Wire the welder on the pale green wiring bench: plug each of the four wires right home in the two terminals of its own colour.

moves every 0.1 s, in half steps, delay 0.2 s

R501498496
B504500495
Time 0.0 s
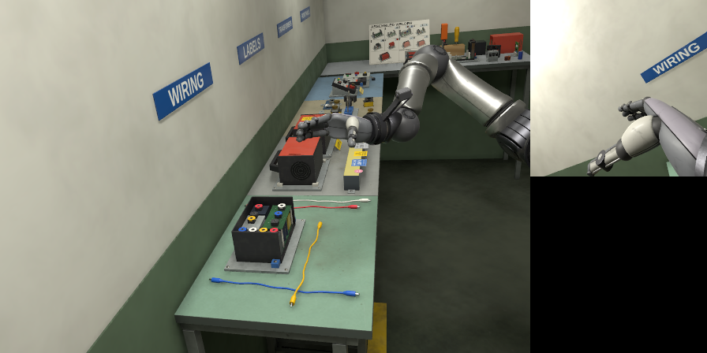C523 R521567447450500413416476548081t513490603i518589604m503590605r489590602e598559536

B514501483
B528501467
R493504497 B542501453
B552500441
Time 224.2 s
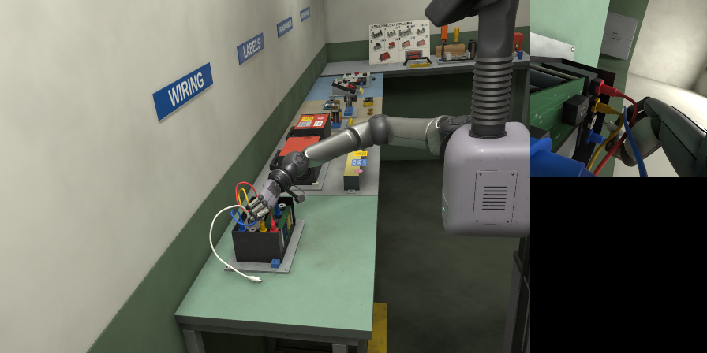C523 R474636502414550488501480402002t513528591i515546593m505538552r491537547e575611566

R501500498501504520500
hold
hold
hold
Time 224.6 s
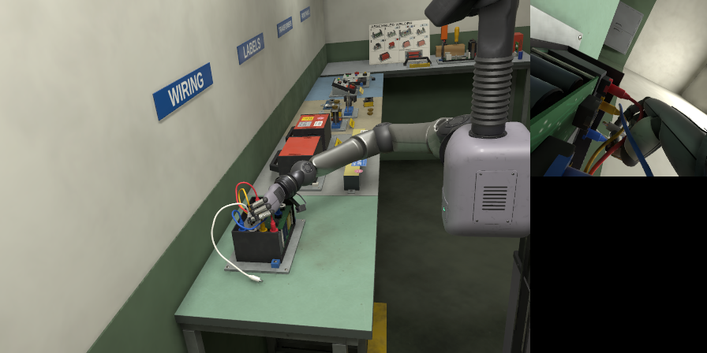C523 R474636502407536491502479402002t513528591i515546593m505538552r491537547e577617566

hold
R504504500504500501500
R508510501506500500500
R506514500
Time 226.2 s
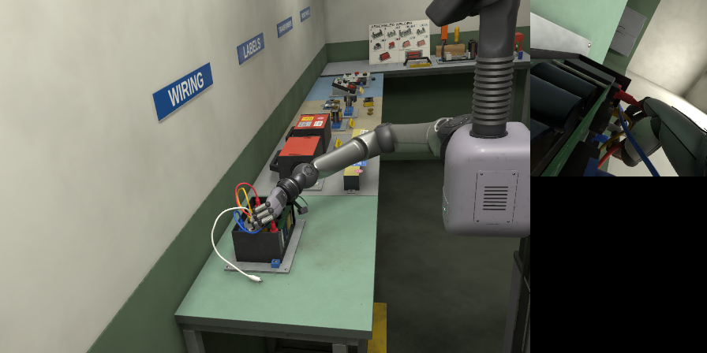C523 R475639502409541491502482402001t512529591i516546593m505538552r491537547e577616566

R498504499496492455500
R500508500496494466500
R500512500
R503512499499498491500
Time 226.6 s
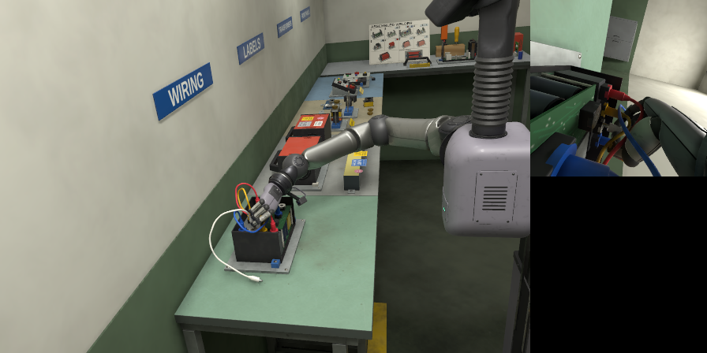C523 R475640502423562486501479402001t511529591i515546593m505538553r491537547e572608565

R503512499
hold
hold
R502514501t508525483i506477480
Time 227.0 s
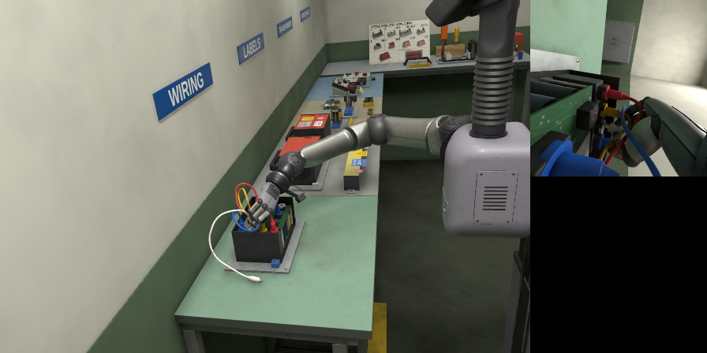C523 R475640502425565485501479402000t510529591i515546593m505538553r491537547e571608564

R502516501t508525482i506476479
R501518503
R501518503t509525482
hold
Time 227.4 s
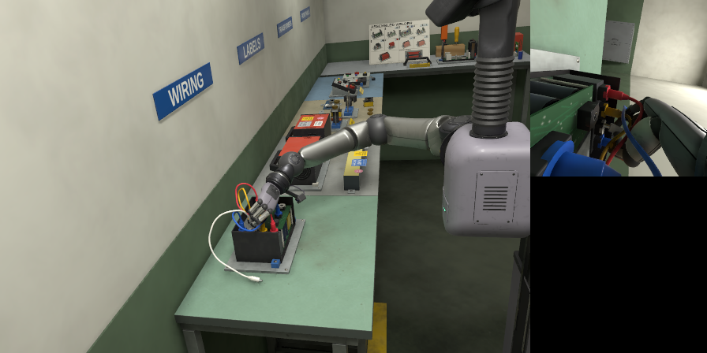C523 R475641502425565485501479402000t509530590i515546593m505538553r491537547e571608564

hold
hold
R503522503497498503500t510526481i507475477
R502526505493498506500
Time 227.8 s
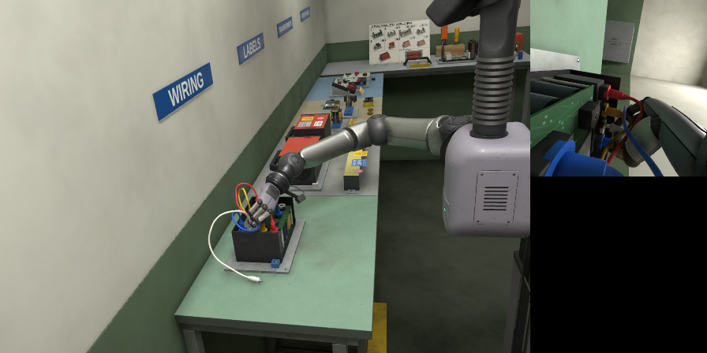C523 R475641502425565485501479402000t509530590i515546593m505538553r491537547e571608564

R503530508
R503532508497500503500
R503536508
R501538509
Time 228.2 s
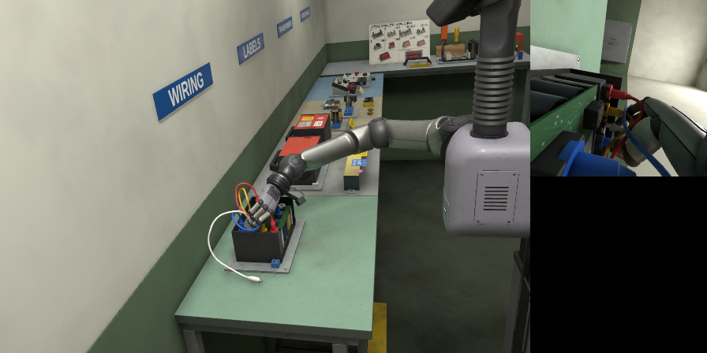C523 R475641503423561482503475403000t508532590i515547593m505538553r491537547e573612564

R501542509499500497500
R500544511
hold
hold
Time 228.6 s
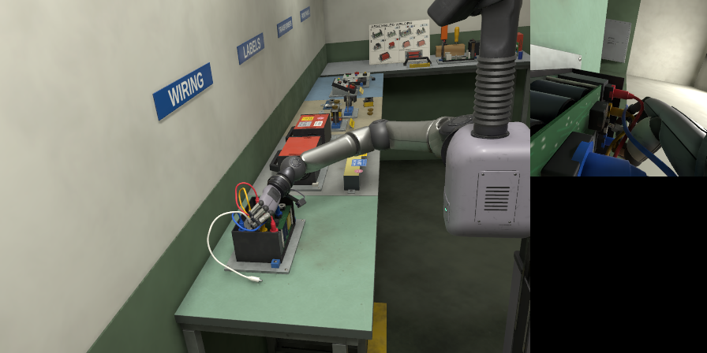C523 R475642503423561482502474403000t506534589i515548593m505539552r491537547e573613564

hold
Rt514522484
hold
hold
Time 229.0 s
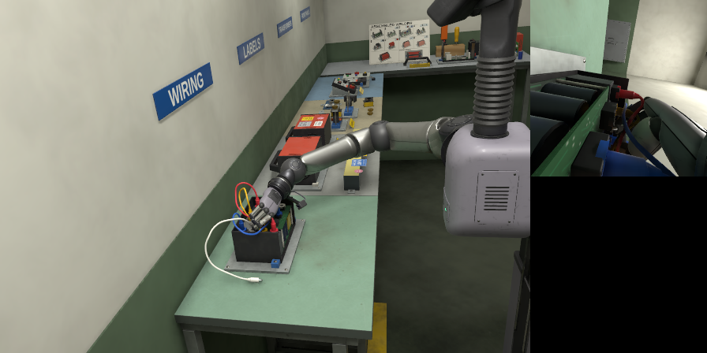C523 R475644504424562482502474403000t504534588i516546592m505539552r491537547e573613564

hold
hold
hold
hold
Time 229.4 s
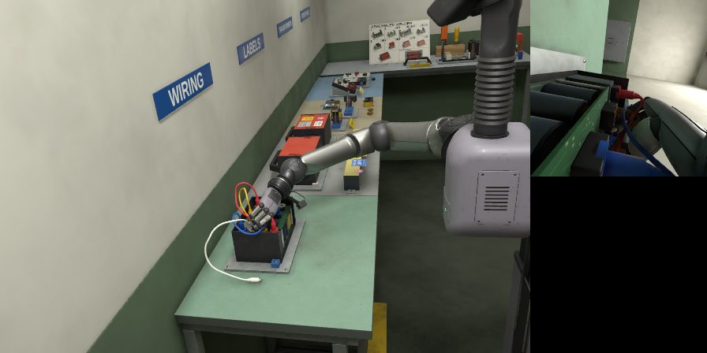C523 R475644504424562482502474403000t504535588i516546592m505539552r491537547e573613564

hold
hold
hold
hold
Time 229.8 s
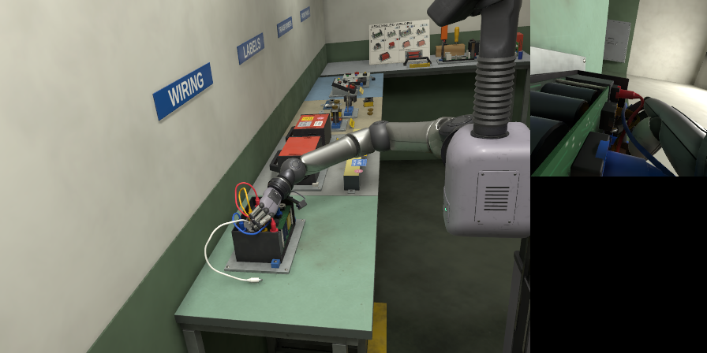C523 R475644504424562482502474403000t504535588i516546592m505539552r491537547e573613564

hold
hold
hold
R499516504t514520486i506476480
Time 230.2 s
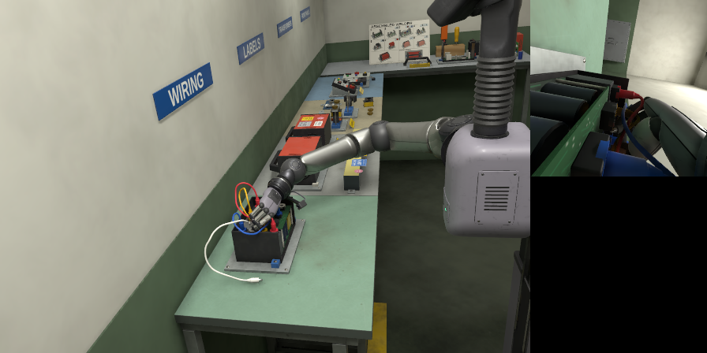C523 R475644504424562482502474403000t503535588i516546592m505539552r491537547e573613564

R499508502
R499500502t514519487i505477482
R502490501
R503484499500500500500
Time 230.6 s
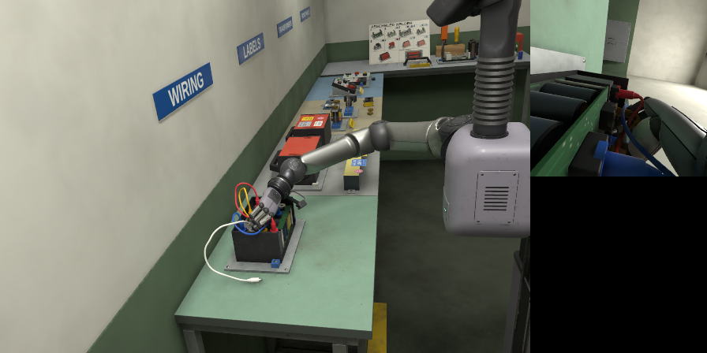C523 R475644503424562482502474403000t502535588i516544592m505539552r491537547e573613564

R503480497t516520488i504482484
R501484496
R501488496499500502500t517519490i503489490
Rt515512494i501498499m500500499r500500499
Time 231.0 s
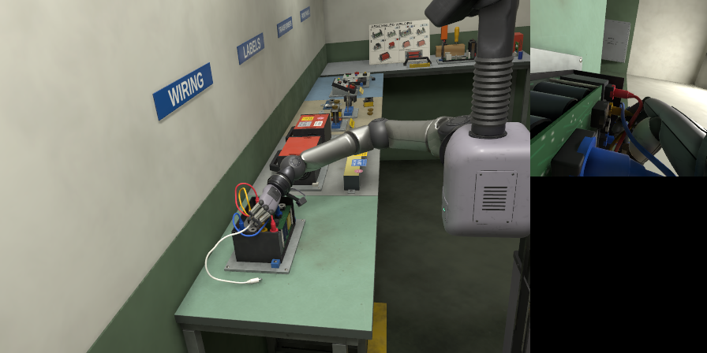C523 R475642504424563482502474403000t500535588i518533587m505538553r491537547e573612565

Rt511504500i499504505
R502498501t511503500i499505505m500499501r500499501
Rt512504499i499504504m500499502
Rt512505498m500499503r500499502
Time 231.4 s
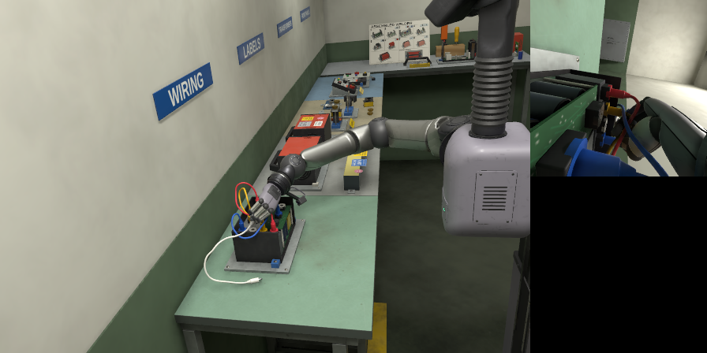C523 R475641503424562482502474403000t504543586i519527582m505538552r491536546e573611565

Rt512506497i499503503
Rr500500501
Rt512507496i499502502r500500501
hold
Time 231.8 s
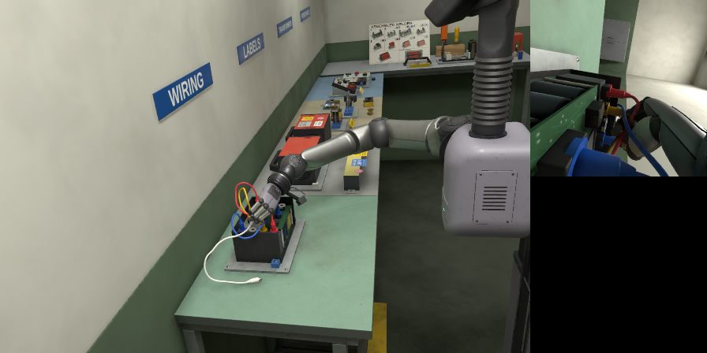C523 R475641503424562482502474403000t504544586i519527582m505537555r491535548e573611565

hold
Rt513508495i500501501
hold
Rt513509494i500499500
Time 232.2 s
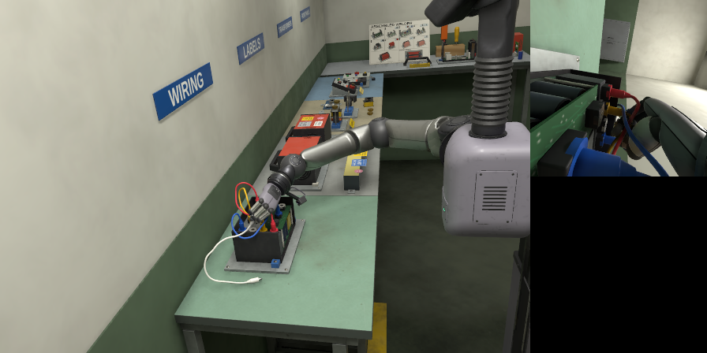C523 R475641503424562482502474403000t504544586i519527582m505537555r491535549e573611565

hold
hold
R499494497500498496500t513510493i500499499m500500499r500500499
R498488495500498489500
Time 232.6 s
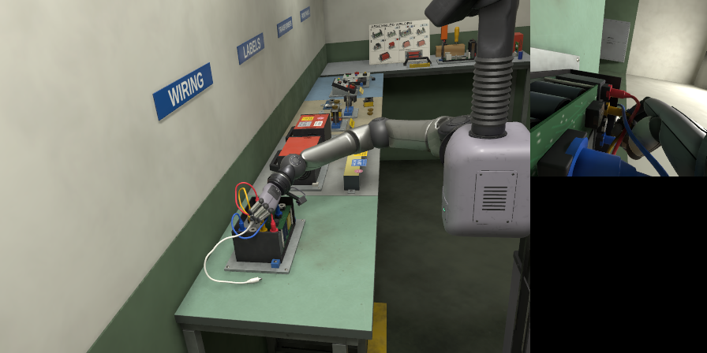C523 R475641503424562482502474403000t504544586i519527582m505537555r491535549e573611565

R497480492500496483500t513511492i500498498
R495478490500494478500t513510494i500499499m500500499r500501499
R494480487500494478500t512506497i500502502m500501498r500501498
R494484487502494479500t511502500i499505504
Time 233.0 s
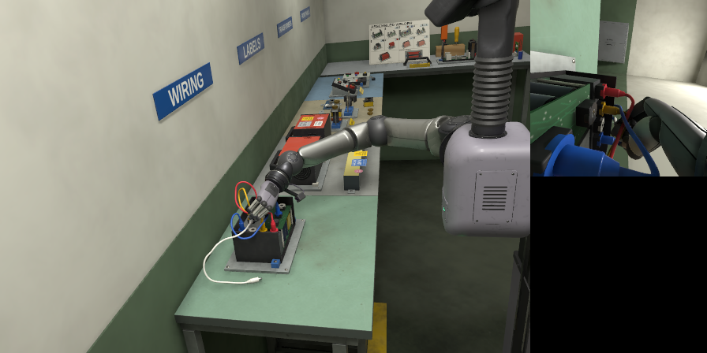C523 R475639503429568481501474404000t505545586i519527582m505537554r491536548e571608564

R497488490501496486500
R500494496
hold
hold
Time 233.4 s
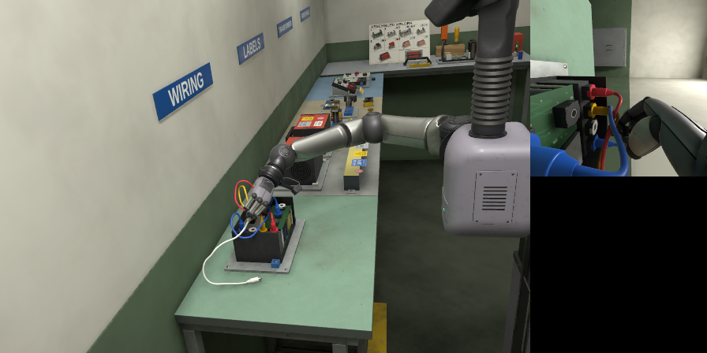C523 R474637502436574479501474403000t504544587i519527582m505538552r491536546e568605562

Rt511493504i497515509m500499503r500499502
Rm500498505r500498505
Rm500499507r500498506
Rt512504497i499503504m500500502r500499503
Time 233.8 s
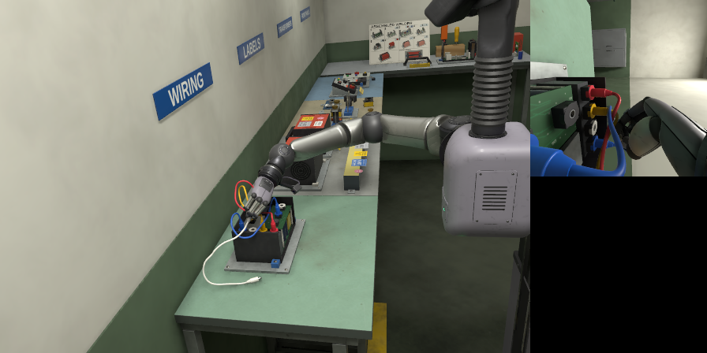C523 R474637502436574479501474403000t504543587i519528582m505537555r491535548e568605562

Rt511494503i497514510m500500501
Rt512505498i499503505
R501498498500508500500m500500498r500501498e507502505
R501500498500518500500
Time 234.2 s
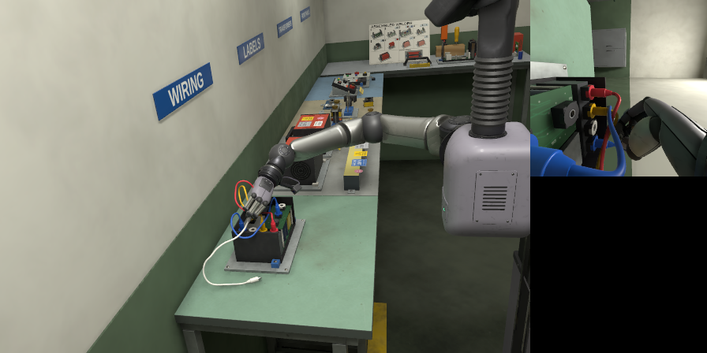C523 R474637502436574479501474403000t503543587i519528582m505537558r491534551e568605562

R501500498500532500500
R500498496500540500500i499504503m500500498r500501498
R500498496500540500500
R501498496500534500500t512505496i499502502m500500498r500501498
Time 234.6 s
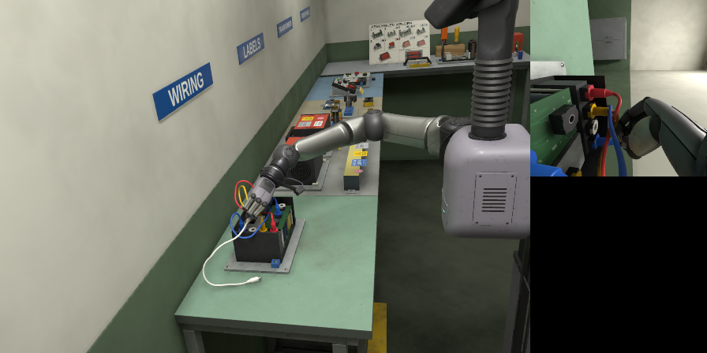C523 R474638502434574489487474404000t504544587i519528583m505537556r491535549e569602563

R503498497499522502500t513508494i500501501m500501498
Rt511493503i497515509m500500501r500499502
Rm500499505r500498504
Rt512504498i499504503m500499504
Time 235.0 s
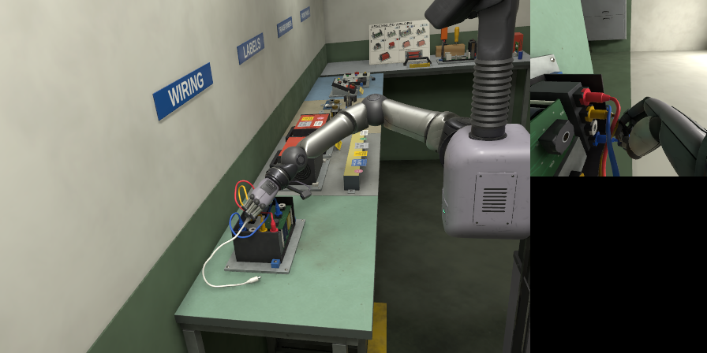C523 R474637502433574499473474407000t504544587i519528582m505538554r491536548e569591563

Rt511494504i497514510
Rt512505497i498504505m500500501r500500502
Rt512504498i499503505m500500498r500501499
Rt511494503i497514510m500500499
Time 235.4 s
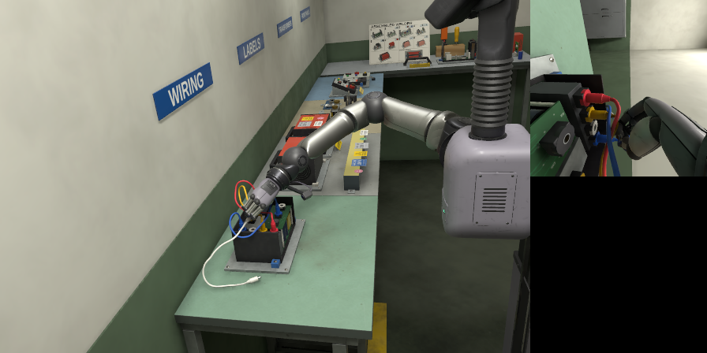C523 R474637502433574499473474407000t503543587i519528582m505537558r491534552e569591563

R499498497501504498500t512504498i500504504m500500498r500500498e495488496
R499500497501510498500m500500498r500500498e491456486
R503500493501514498500t511494503i497514509m500501500r500499500e495468491
R504500495500518500500t512504498i499503504m500501499r500500499e501508503
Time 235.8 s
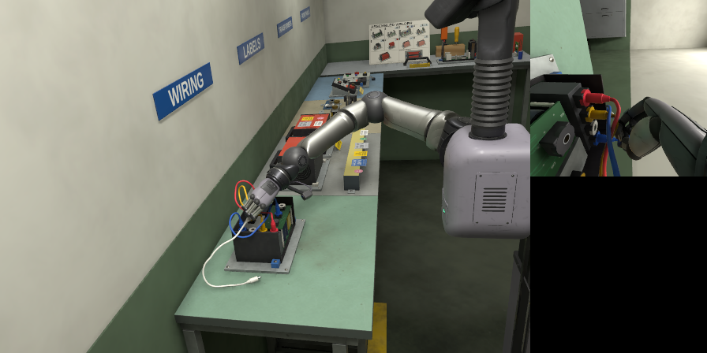C523 R474637502433574500471474408000t504544587i519528582m505537556r491535550e569589562

R503498497500522500500
R499496504499526502500t511494503i497514509m500500501r500500501
Rt512504498i499504503m500499500r500501500
R497496501m500500499r500501499
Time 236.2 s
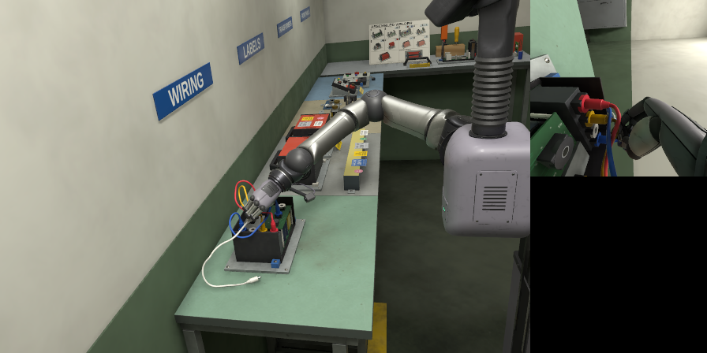C523 R475638502434575507461474412000t504544587i519528583m505538556r491535549e569592563

Rt511494503i497514509m500500501r500500501
Rt512504498i499503504m500500499r500499500
Rm500500499r500500499
Rt511494503i497514509m500500501r500500501
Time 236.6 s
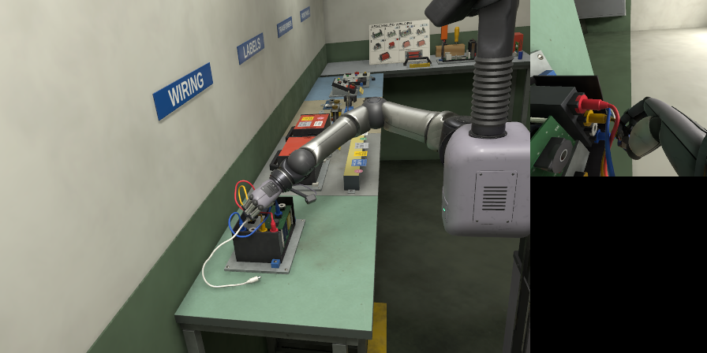C523 R474637502434574510457474414000t503543587i519528582m505537556r491535550e569595563

R501494498t512504498i499504503m500500501r500501500
R501486498m500500499r500500499
R501472498t511494503i497514509m500500501r500500501
R501460498t512504498i499503504m500500499r500499500
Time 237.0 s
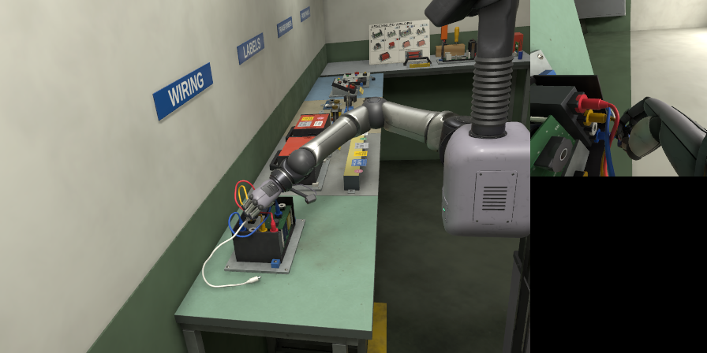C523 R474637503434574510457474414000t504544587i519528582m506537556r491536549e570595563

R501446496m500500499r500500499
R502436494t511494503i497514509m500500501r500500501
R506428490504502495500t512504498i499504503m499500500r500501500
R514424482508502490500m500500499r500501499
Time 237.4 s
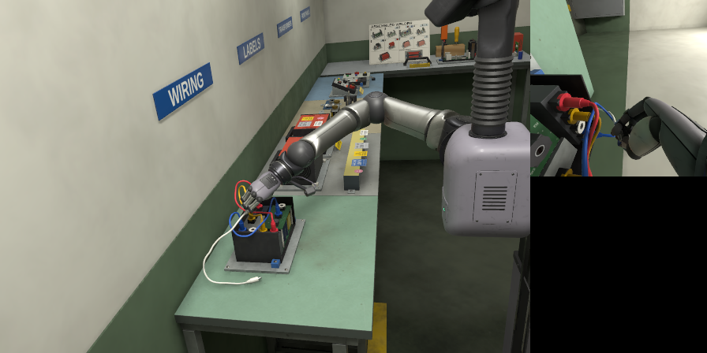C523 R474631503434574510457474414000t504544587i519528583m506537555r491535549e570591563

R521432474512502485500t511494503i497513509m500500501r500500501
R528442468515502484500m500499503r500499503
R528456468515502484500m500499505r500498505
R524466471512502485500
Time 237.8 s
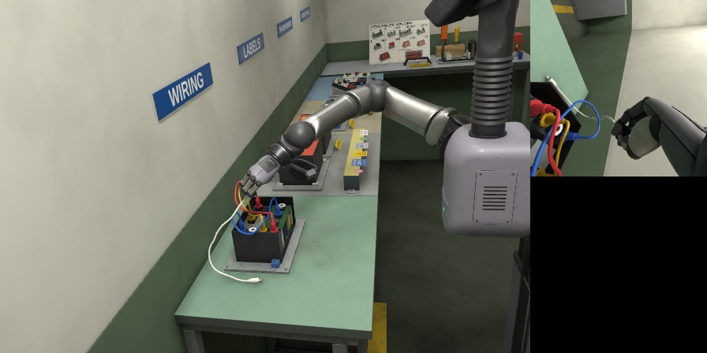C523 R477618500439578515455481413000t503542588i519529583m505537557r491535550e570580561

R514478480508502490500m500500503r500499503
Rm500500502
hold
R501498496m500500501
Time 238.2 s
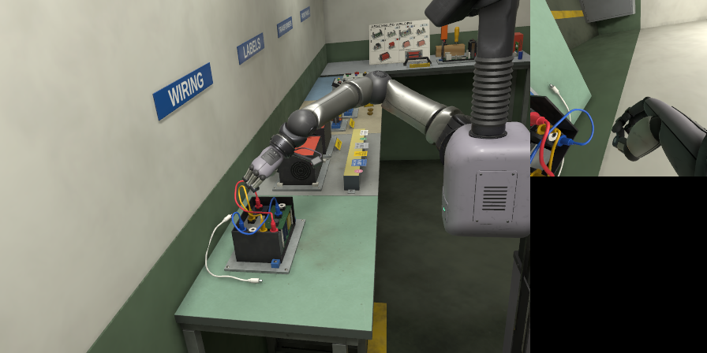C523 R480614496444580520453489413000t508539590i518535587m505536561r491534555e569575558

hold
hold
hold
hold
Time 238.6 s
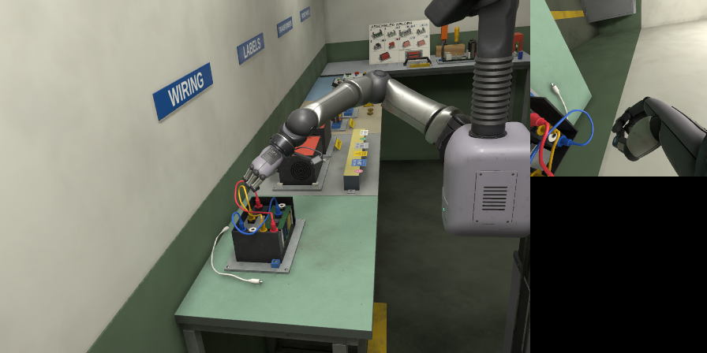C523 R480614496444580520453489413000t508539590i518535587m505536562r491534555e569575558

hold
Rt505497501i499508504
hold
hold
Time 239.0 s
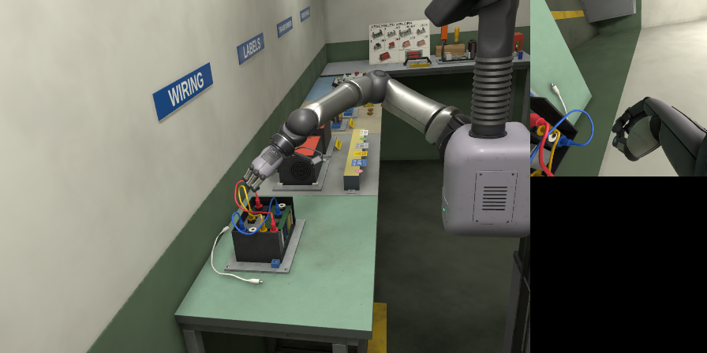C523 R480614496444580520453489413000t509539590i518535587m505536562r491534555e569575558

hold
hold
hold
Ri500508504
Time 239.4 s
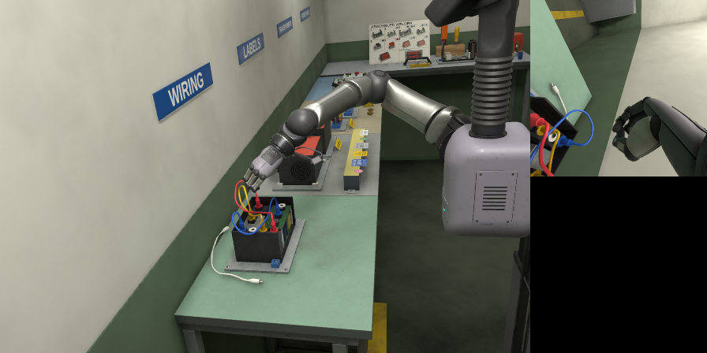C523 R480614496444580520453489413000t509539589i517536587m505536562r491534555e569575558

hold
hold
Rt504496502
hold
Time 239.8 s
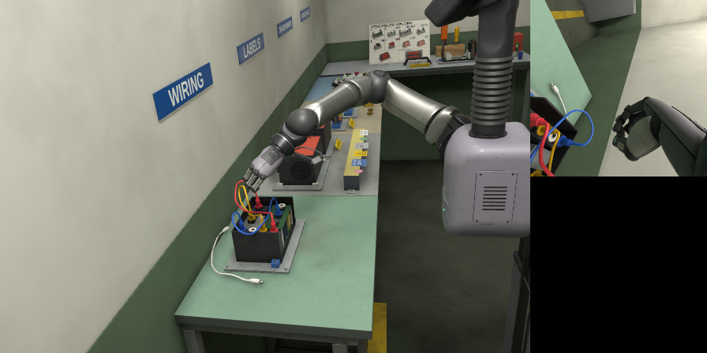C523 R480614496444580520453489413000t509540589i517537587m505536562r491534555e569575558

Rt504495502
hold
Ri501507504
hold
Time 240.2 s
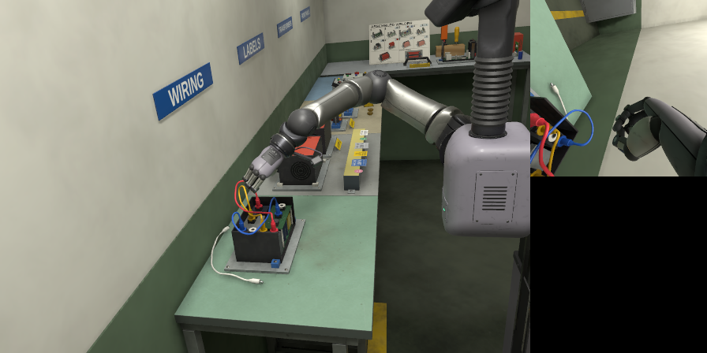C523 R480614496444580520453489413000t509540589i517537587m505536562r491534555e569575558

Rt503495501
Rt503495502i501507504
Rt502494502
hold
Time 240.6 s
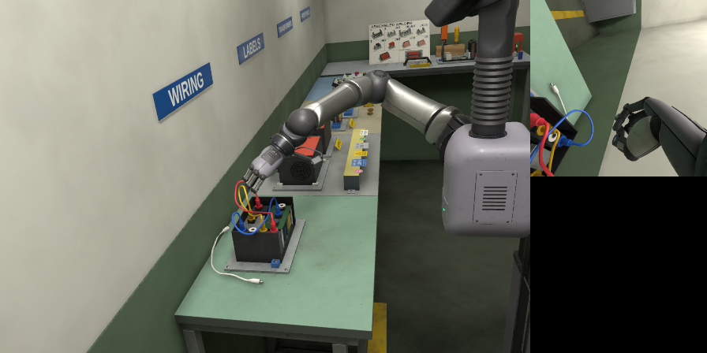C523 R480614496444580520453489413000t510539588i518538588m505536562r491534555e569575558

Ri502507504
Rt502499500i501502501m500500499r500500499
Rt502506496i501495497m500500498
R500500489501500498500t502503498i500497498m500500499
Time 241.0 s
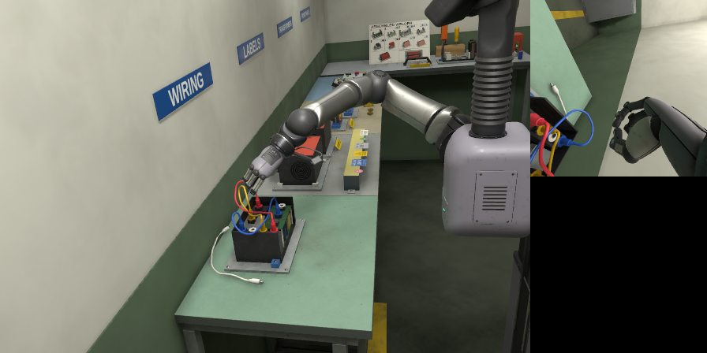C523 R480614496444580520453489413000t511534590i519545591m505536562r491534555e569575558

R500504478501500496500t501492502i498506500m500500501
R498508461502500494500t500483502i496516502r500500501
R498514445506500491500t500483503i496516502
R495528431507502488500t500489501
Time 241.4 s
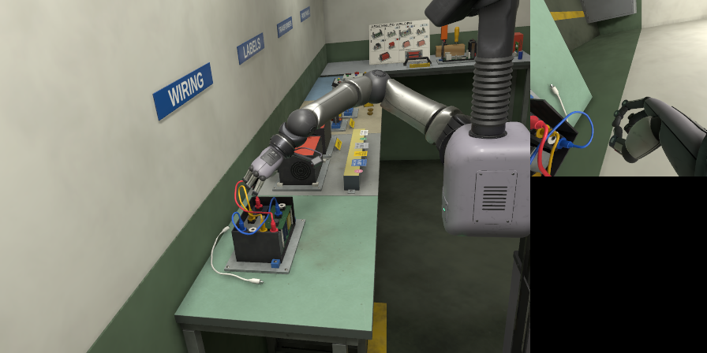C523 R480615494445581521453490413000t512530590i519549591m505536562r491534554e567574556

R490546421508502484500t501496500
R487566424508502480500t501499499i499501500e437510436
R485584434506502479500
R485594447506502479500i499499500
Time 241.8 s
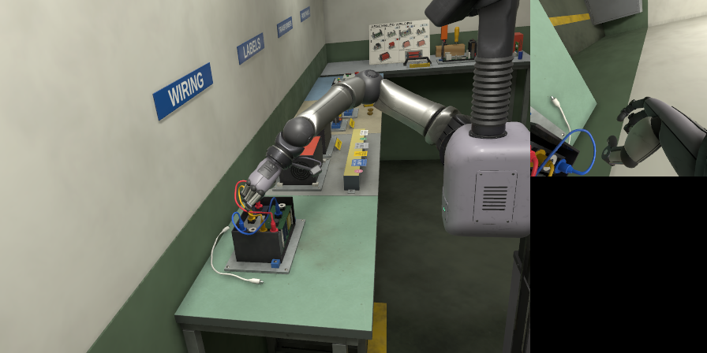C523 R479621483452584524451498413016t513520591i516559592m505536562r491534555e559573547

R483600455506502479500t501501500i499499500
R483604466505502481500e451546449
R485606477504502484500e459552458
R488606493503502488500e471556476
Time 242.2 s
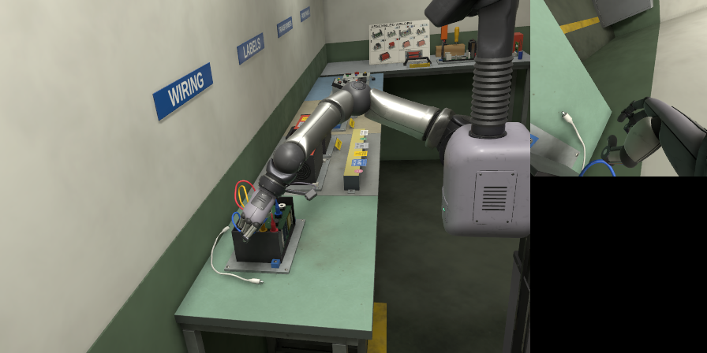C523 R476637475463589528450507413015t514520591i515558592m505536562r491534555e550578538

R491600505
R496586511
R498572510
R500554506
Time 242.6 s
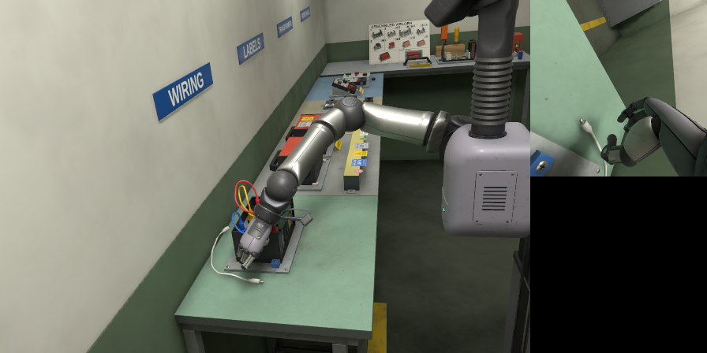C523 R474654475469590529450511414014t514521591i515558592m505536562r491534555e546587535

R501538503
R502522501
hold
hold
